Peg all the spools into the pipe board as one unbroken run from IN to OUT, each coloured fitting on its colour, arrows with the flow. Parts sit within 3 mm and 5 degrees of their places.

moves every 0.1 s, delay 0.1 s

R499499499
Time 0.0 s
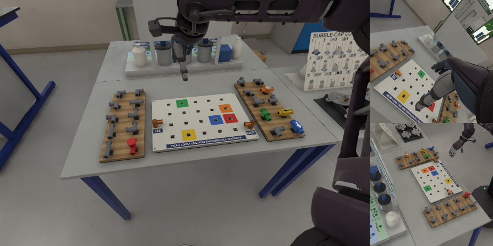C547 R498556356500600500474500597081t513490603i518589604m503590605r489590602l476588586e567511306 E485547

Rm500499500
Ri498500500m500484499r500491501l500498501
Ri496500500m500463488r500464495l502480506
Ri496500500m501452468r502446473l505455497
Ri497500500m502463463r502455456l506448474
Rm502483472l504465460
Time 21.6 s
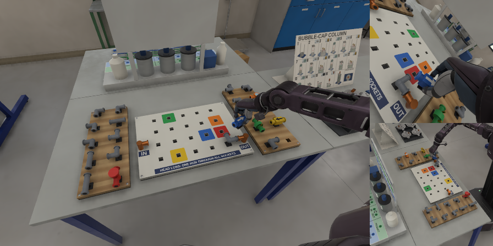C547 R552615362500600500439500579011t513521605i513554606m506537558r492534551l482534546e602552291 E485547

R476499501500480500500
R476499501501480500500
R477499501501480500500
R477499501500480500500
R477500501500480500500e482493520
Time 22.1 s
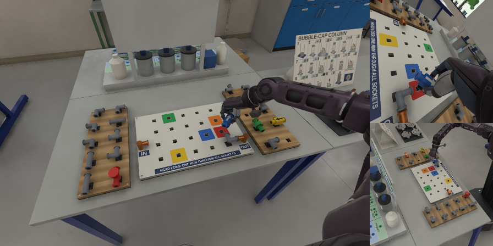C547 R541615364500600500416500554011t513521605i513554606m506537558r492534551l482534546e596554299 E485547

R477501501500480500500
R477500502501481500500
R478505501500480500500
R480509501500480500500
R484514500500480500500
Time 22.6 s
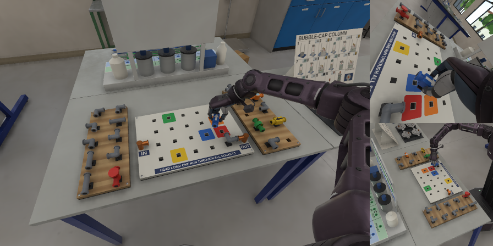C547 R529616365500600500402500517011t513521605i513554606m506537558r492534551l482534546e583555309 E485547

R487517500500481500500
R492517499500481499500
R495515499501481499500
R498511499501483500500
R499507499500487500500
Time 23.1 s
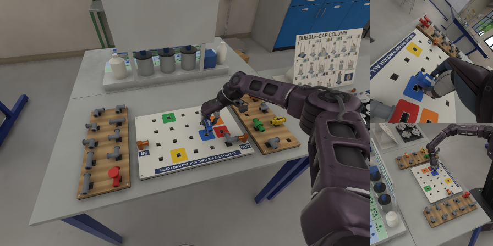C547 R524624365500600500401500484011t513521605i513554606m506537558r492534551l482534546e573562315 E485547

R500504499500493500500
hold
hold
R499499498500500499500
Re499496501
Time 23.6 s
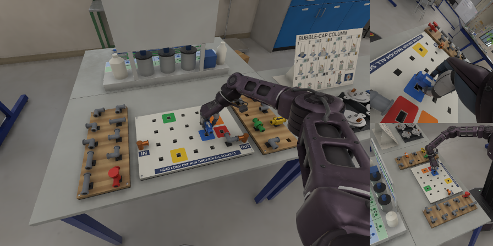C547 R524626365500600500403500475011t513521605i513554606m506537558r492534551l482534546e571563316 E485547

R499499499
hold
hold
hold
R499499499500500501500
R499501499500500502500
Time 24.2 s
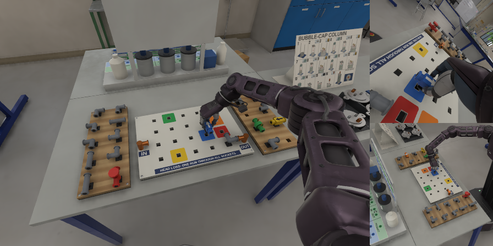C547 R524626365500600500403500475011t513521605i513554606m506537558r492534551l482534546e571562316 E485547

R499502499501500503500
R499502498501500503500
R500503498
R500504498
R499505499
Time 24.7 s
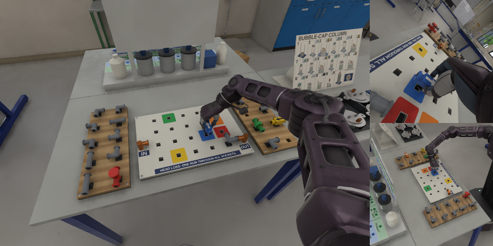C547 R524627365496600501403497475011t513521605i513554606m506537558r492534551l482534546e571564315 E485547

R499505499
R499505499
R499504499
R499502499
R499501499
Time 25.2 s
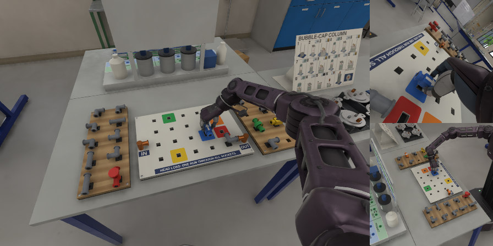C547 R524630365496600501403497475011t513521605i513554606m506537558r492534551l482534546e570566315 E485547

R500502499
R500504499
R499505499
R499503499
hold
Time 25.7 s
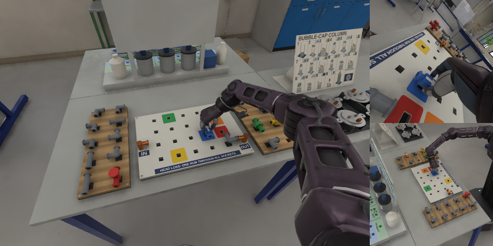C547 R524632365496600501403497475011t513521605i513554606m506537558r492534551l482534546e569567316 E485547

hold
hold
hold
hold
R499499499
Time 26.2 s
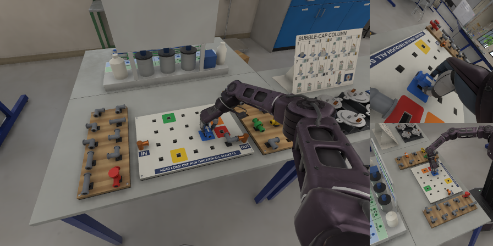C547 R524633365496600501403497475011t513521605i513554606m506537558r492534551l482534546e569567316 E485547

hold
Rt501505499i500495498
R499500498t500502500i500498500
Rt500499500i500501500
R500500499t500497500i500503500
Rt500495500i500505500
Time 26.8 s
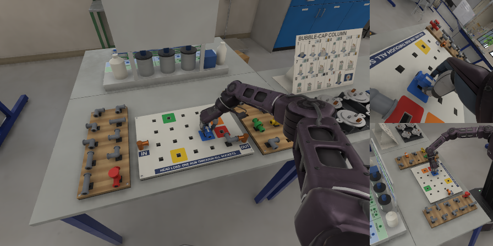C547 R524633365496600501403497475013t513520605i513555606m506537558r492534551l482534546e569567316 E485547

R499497499t500486499i500517499m500500502r500500502l500500501
R499491499t500490499i500514499r500499502
R500483499m500500504r500499503l500500501
R501477498500501500500i500502500r500500502l500500501
R508476497500504500500r500500502l500500501
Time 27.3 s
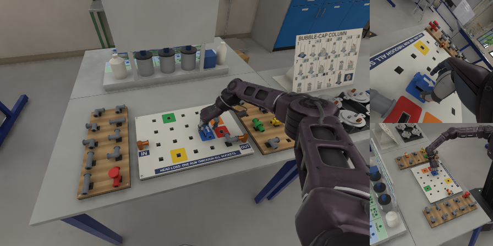C547 R524628365496600501403497475032t513509604i513570605m506537561r492533554l482534547e572564315 E485547

R519480495500508500500l500500501
R532487492500512500500m500500501l500500501
R542494489500514499500l501499502
R548497488500515499500e537491473
R549499488500515499500
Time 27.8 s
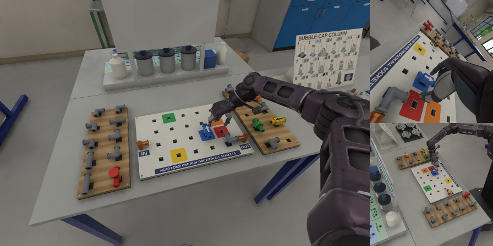C547 R538622362497600501400498493032t513508604i513570606m506537562r492534555l482533549e588559306 E485547

R548499488499515500500
R548500488499514500500
R548499488500515499500
R548500488500515499500
R548500488499515499500
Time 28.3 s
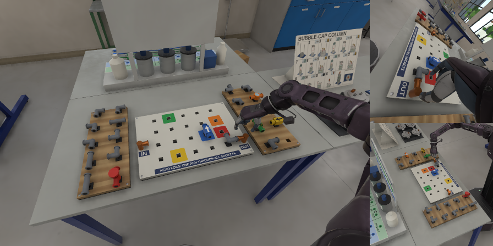C547 R564622356498600502402498519032t513508604i513570606m506537562r492534555l483533550e602557291 E485547

R548500489499514499500
R542504490499515499500
R534510492500515499500
R521513495500513499500
R509512497500510499500
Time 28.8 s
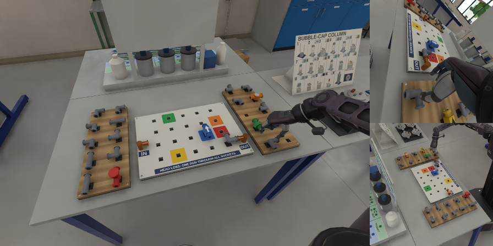C547 R584624352500600501409499542032t513508604i513570606m506537562r492534555l483533550e607557283 E485547

R502507499
R499502500500502500500
R499500500
hold
hold
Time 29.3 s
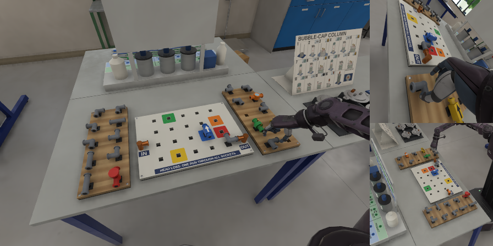C547 R586627351500600500414500550032t513508604i513570606m506537562r492534555l483533550e608557281 E485547

hold
hold
hold
R498500500
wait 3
R499507500t500506501i500496500
R499513499
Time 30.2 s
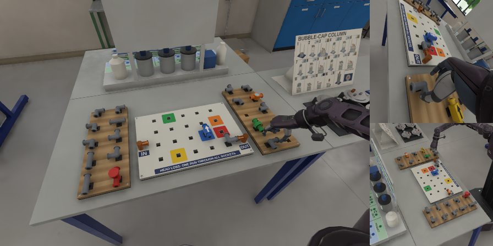C547 R586628352500600500414500550032t513508604i513570606m506537562r492534555l483533550e608557282 E485547

R499514499i500495500
R500510499t500504500i500495500
R499505500t500504500i500495500
Rt499504500i500495500
Rt499504500i500494500
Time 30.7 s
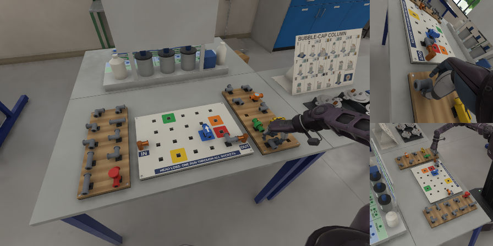C547 R586633352500600500413500550021t513516605i513562606m506537562r492534555l483533550e606559283 E485547

Rt500504500i500494500
Rt500505500i500494500
Rt500505500i500494500
Rt500500499i500494500
Rt500504499i500496499m500500499l500500499
Rm500500498r500500498
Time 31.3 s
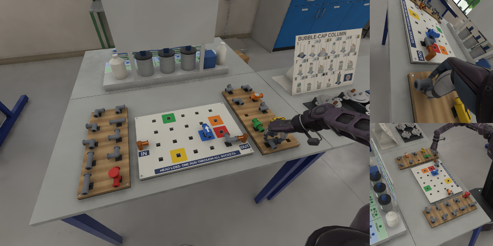C547 R586633352500600500414500550014t513519605i513555606m506537562r492534555l483533550e606559283 E485547

Rl500500498
R499496499m500500498
R499491499
R499483499
R498477500
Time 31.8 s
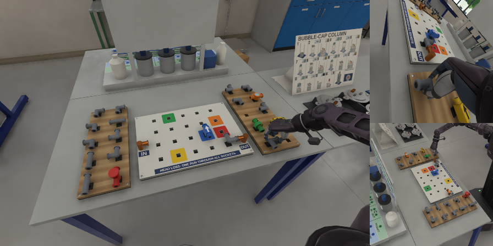C547 R586632352500600500414500550014t513520605i513555606m506537560r492533553l482533548e607559283 E485547

R493472499499495500500
R485470497499489500500
R469476495500484500500
R455486493500481500500
R447494492500480500500e493498515
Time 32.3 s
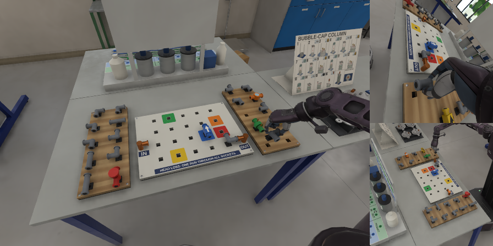C547 R580619351500600500408500539014t513520605i513555606m506537560r492533553l482533548e608556281 E485547

R444498491500480500500e490498519
R445499492500481500500
R445499491500481500500m500500499r500501499
R445499491500481500500
R444500491500480500500
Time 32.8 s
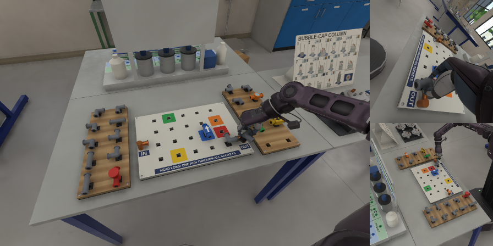C547 R550617346500600500400500501014t513520605i513555606m506537560r492534553l482533548e600556293 E485547

R445500492500480500500e476502528
R445500491500481500500e472501530
R445499491500481500500e469500530
R445499491500481500500
R445499491500480500500
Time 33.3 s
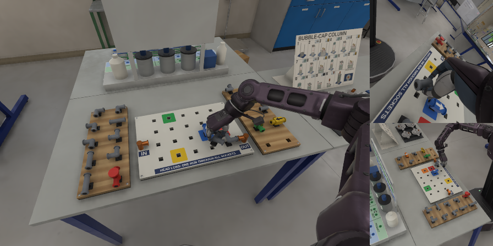C547 R525617342501600500404501470014t513520605i512555606m506537559r492534553l482533548e589556305 E485547

R445499491500480500500
R445499491500481501500
R445500491500481501500e451504522
R445501491500481500500e447504519
R446503491500481500500e445504515
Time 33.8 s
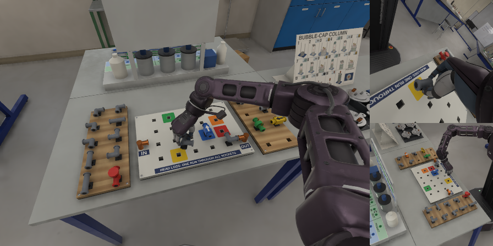C547 R495617337500600500423500437014t513520605i512555606m506537559r492534553l482533548e561559320 E485547

R456511492501481500500e449509510
R469519494501481500500e454510506
R483520496500484500500e465506503
R493515498500487500500e477501501
R498508499501493500500e488499501
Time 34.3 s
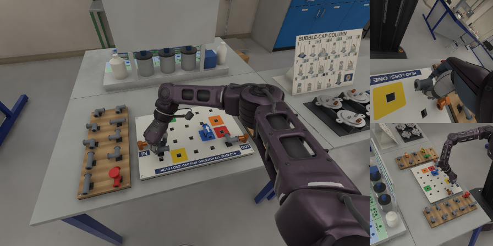C547 R478624334501600500444500417014t513520605i512555606m506537559r492534553l482533548e543562323 E485547

hold
hold
hold
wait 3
R500499498
hold
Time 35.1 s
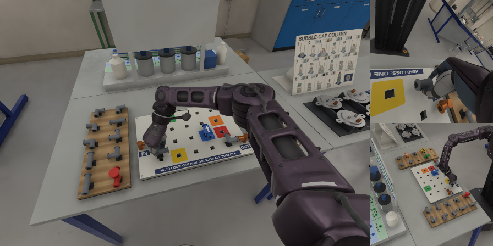C547 R478626335501600501450501414014t513520605i512555606m506537559r492534553l482533548e540562323 E485547

hold
R500499499
hold
hold
R499501499499499501500
R500503499498499501500
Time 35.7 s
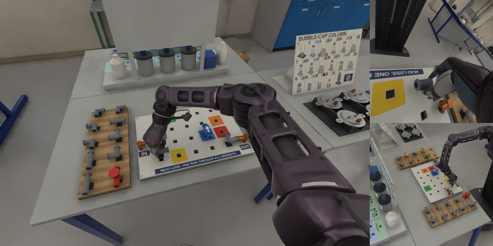C547 R478626335500600500450500413014t513520605i512555606m506537559r492534553l482533548e540562323 E485547

R500505499498500501500
R499505499
R499506498
R499506498
R500505499
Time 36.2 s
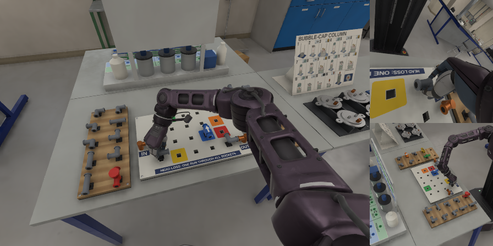C547 R478629334499600498450498413014t513520605i512555606m506537559r492534553l482533548e539565322 E485547

R500504499
R499503499
R499502499
R499502499
R499503499
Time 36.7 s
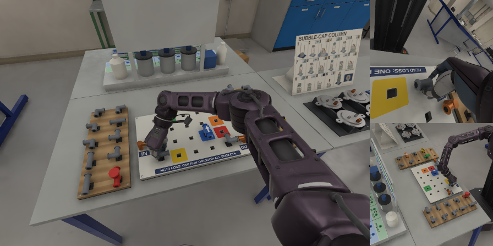C547 R478631334499600498450498414014t513520605i512555606m506537559r492534553l482533548e539566322 E485547

R499505498
R499505498
hold
hold
Rt499503499
R500500499t499502500i500498500
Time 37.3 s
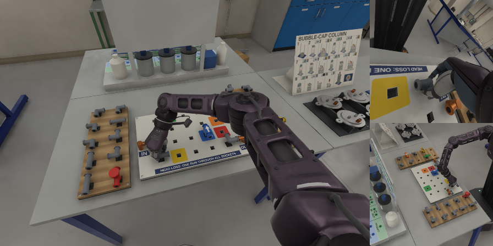C547 R478633334499600498450498413013t513520605i513555606m506537559r492534553l482533548e538567322 E485547

R500501499t500499500i500501500
Rt501498500i500503500
R499500499t501495500i500505500
R499496499t500490500i500512500m500500501r500500501l500500501
R499490499t500494500i500510500m500500502r500500502
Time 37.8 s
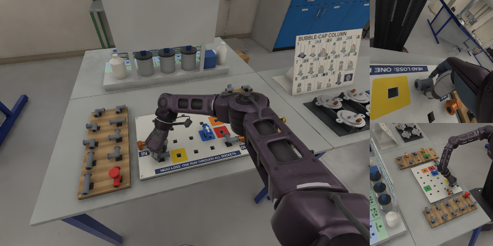C547 R478634334499600498450498413017t513518605i513557606m506537559r492534553l482533548e539568322 E485547

R499483499
R498477498i500501500m500500502l500500501
R495470497500504500500r500500501l500500501e507480503
R488467494500509500500
R473473487500513500500
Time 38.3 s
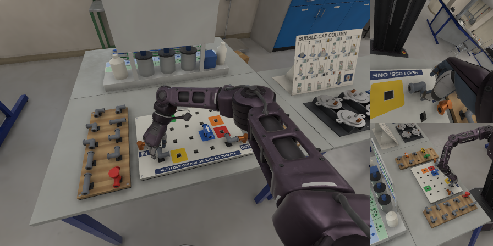C547 R478624334499600499448498414027t513512605i513567606m506537562r492534555l482533549e541562323 E485547

R458484480500514500500
R449492476500515500500e476491500
R447497475500515500500
R449500475501515500500
R449500475501515500500
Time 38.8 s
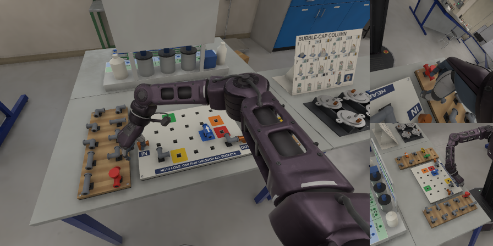C547 R458617325500600499429499430027t513512605i513566606m506537562r492534555l482533550e533556323 E485547

R448500475501515500500e463492493
R448500475500515500500e459490491
R448502475500515500500
R450507476501516500500
R462514482501515501500
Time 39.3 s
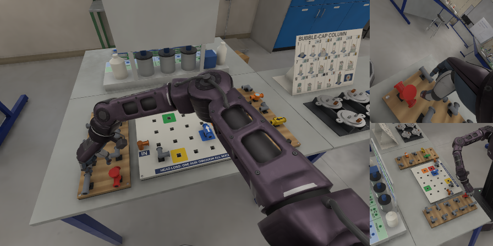C547 R429616311500600499412500453027t513512605i513566606m506537562r492534555l482533550e509552317 E485547

R475524488501515501500
R487524494500513500500
R495518497500510500500e503529499
R499509499
R501504501501503501500
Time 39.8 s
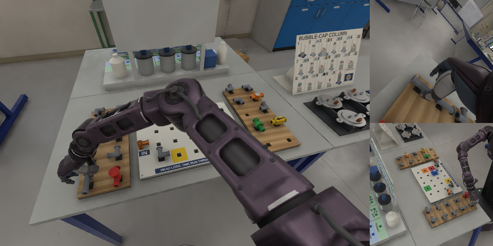C547 R420626307501600499404500472027t513512605i513566606m506537562r492534555l482533550e503557314 E485547

hold
hold
hold
hold
hold
hold
